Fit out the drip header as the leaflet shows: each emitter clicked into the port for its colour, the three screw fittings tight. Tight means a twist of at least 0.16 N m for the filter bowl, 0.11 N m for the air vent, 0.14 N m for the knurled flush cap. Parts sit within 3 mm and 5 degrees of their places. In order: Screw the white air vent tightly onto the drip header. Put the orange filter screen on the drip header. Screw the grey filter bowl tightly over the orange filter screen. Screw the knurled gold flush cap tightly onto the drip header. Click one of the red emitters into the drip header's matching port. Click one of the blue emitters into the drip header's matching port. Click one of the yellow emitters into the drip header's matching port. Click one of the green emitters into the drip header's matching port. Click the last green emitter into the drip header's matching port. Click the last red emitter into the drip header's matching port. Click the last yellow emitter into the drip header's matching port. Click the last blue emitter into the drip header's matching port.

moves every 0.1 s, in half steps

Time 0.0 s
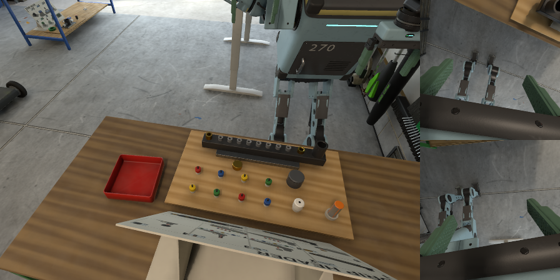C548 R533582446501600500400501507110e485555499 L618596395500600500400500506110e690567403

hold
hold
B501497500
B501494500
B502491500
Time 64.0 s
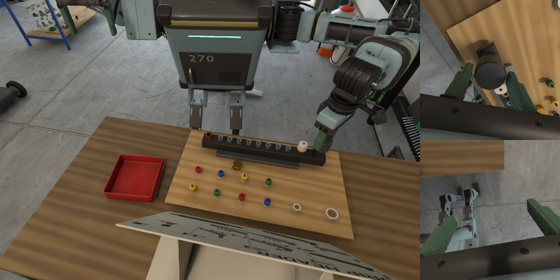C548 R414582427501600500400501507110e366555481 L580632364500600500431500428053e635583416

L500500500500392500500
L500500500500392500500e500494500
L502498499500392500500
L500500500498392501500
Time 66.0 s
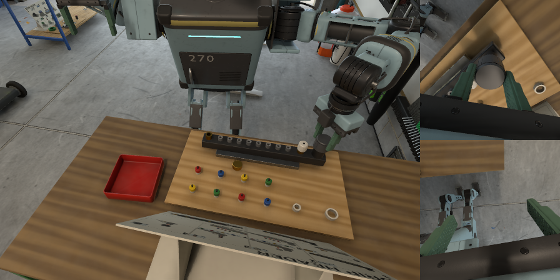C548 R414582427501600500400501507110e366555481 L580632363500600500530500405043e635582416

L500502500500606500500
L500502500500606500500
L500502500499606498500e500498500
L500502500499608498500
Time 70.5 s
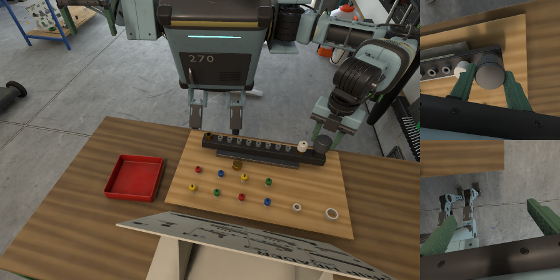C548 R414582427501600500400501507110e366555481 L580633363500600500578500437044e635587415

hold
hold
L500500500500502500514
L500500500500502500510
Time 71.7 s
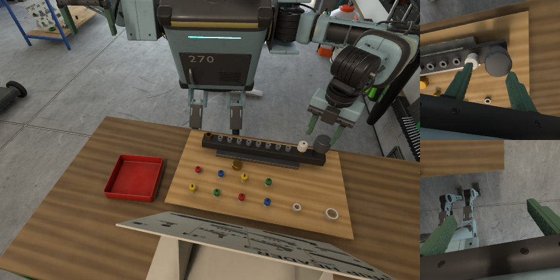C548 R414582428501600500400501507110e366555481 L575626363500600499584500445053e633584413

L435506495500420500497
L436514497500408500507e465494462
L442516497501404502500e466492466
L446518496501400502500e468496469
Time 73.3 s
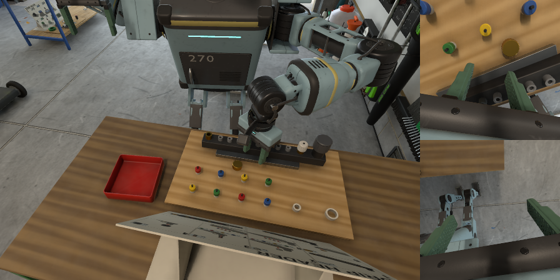C548 R414582428500600500400500507110e366555481 L530643360500600500429500570050e602584388

L439538497500408500500
L450538498500434500500
L466530499498464501500
L482518499498486501500
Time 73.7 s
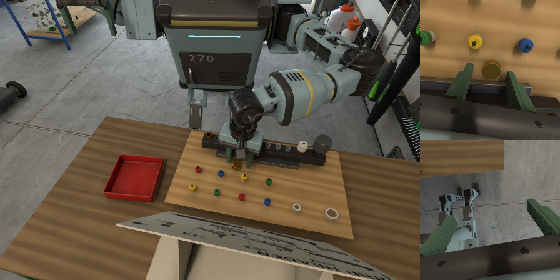C548 R414582427501600500400500507110e366555481 L520651359501600500406501535050e593588384

hold
hold
hold
L503510500
L504518502501500502500
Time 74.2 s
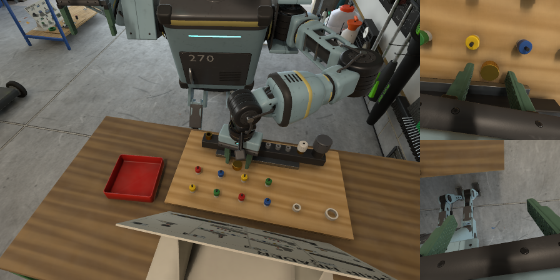C548 R414582427501600500400501507110e366555481 L520652359500600499406501535050e592589384

L502520503
L501516502500500500460
L500510500500500500460
L500502500500500500460
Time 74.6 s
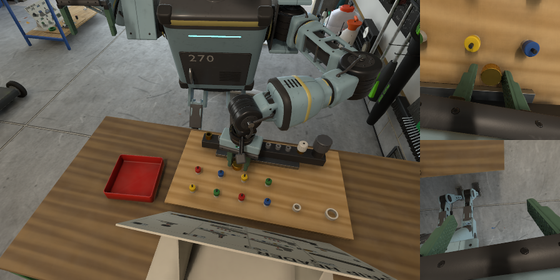C548 R414582427501600500400501507110e366555481 L520655360500600500406500535032e592591384

L500500500500500500468
hold
hold
L500496500e503490500
L498480501500498500500
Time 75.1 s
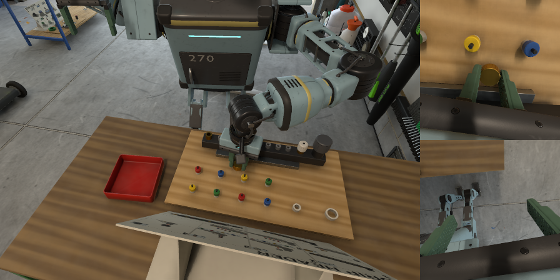C548 R414582427501600500400501507110e366555481 L520655360500600500406500535028e592590384

L494462505500488500500
L482446516500454500500
L471440528500422500500e482466496
L465448533500408500500e476464496
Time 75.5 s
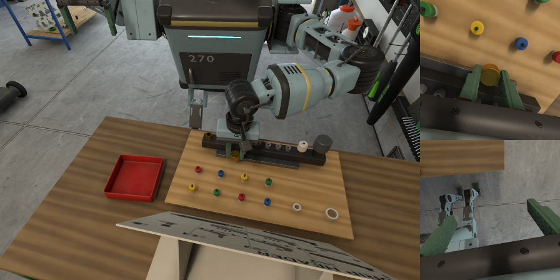C548 R414582427501600500400501507110e366555481 L517644363500600500400500503028e591585384

L463460534501404502500e473472495
L462470535503402500500e471478495
L460472536501402502500e466474496
L455476540500404500500e463478496
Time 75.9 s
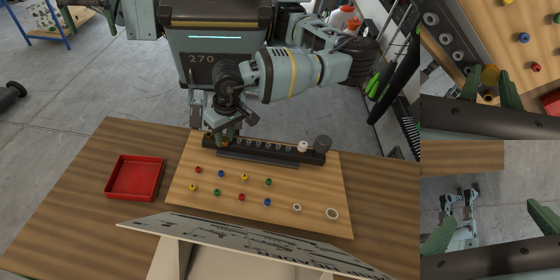C548 R414582427501600500400500507110e366555481 L508637371500600500424500435028e584579383

L450480547501408502500e456478496
L455490543501430502500e458480498
L465500533500460500500e468492497
L479506522500484500500e478502497
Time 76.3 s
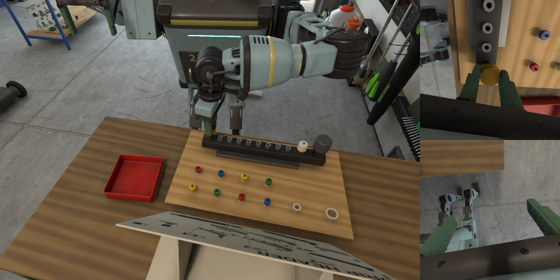C548 R414582428500600500400500507110e366555481 L499635379500600500466500406028e575575382

Le492500499
L500498500501498502500
hold
L499500498500500500500
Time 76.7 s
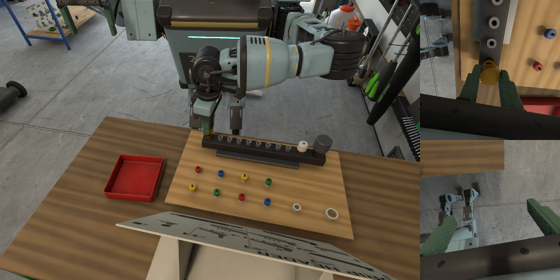C548 R414582427501600500400501507110e366555481 L498635380499600500468500405028e575575382

hold
L500500500
hold
hold
L500502500
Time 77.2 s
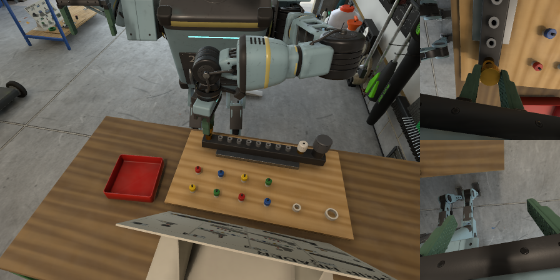C548 R414582427501600500400501507110e366555481 L498635380500600500468500405028e574575382

L501506502
L501510502
L501510502
L501510502
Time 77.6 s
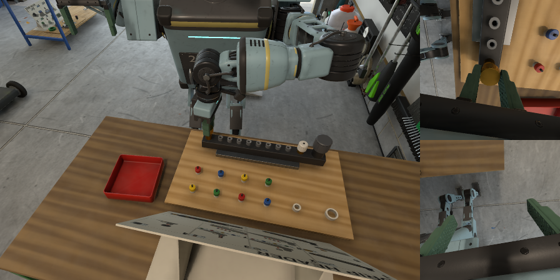C548 R414582427501600500400501507110e366555481 L498637381500600500468500405028e575576382

L503510500
L503510500
L501510502
L500510500
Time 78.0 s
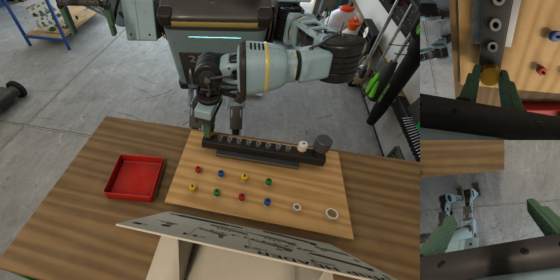C548 R414582427501600500400501507110e366555481 L499639381500600500468500405028e575577382

L500510500
L498510501
L498510501
L500500500
